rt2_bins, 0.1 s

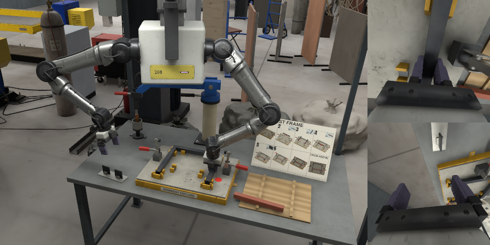R 134 -322 238, 8 19 -98, -92 40 0, 94. L 100 217 90, -25 8 -97, 31 95 0, 25. Base. Camera 1615 62 1157, -89 0 -46, -1 100 0

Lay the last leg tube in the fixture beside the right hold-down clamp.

0 128 128 128 128 128 128 0 128 128 126 128 128 128 254 128 128 128
